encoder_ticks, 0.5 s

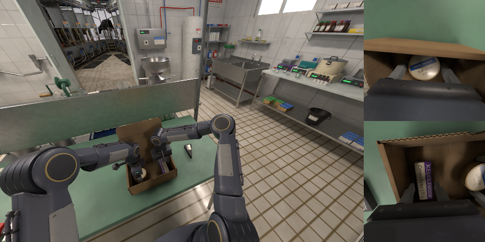R joints 18 54 47 93 -62 69 53, 500 -118 888, 0 0 -100, 1 100 0, 50. L joints -23 53 -2 88 -23 49 -53, 496 27 867, 0 0 -100, 100 -1 0, 84. Torso joints 517. Base. Camera 53 -38 1544, 72 -34 -61, -42 -91 0
2258,2667,2582,3107,1341,2836,2656,50,1787,2649,2027,3048,1787,2610,1451,84,517,0,0,2048

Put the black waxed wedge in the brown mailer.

2307,2563,2654,3087,1423,2928,2593,54,1772,2540,2041,3024,1813,2742,1439,84,517,0,0,2048
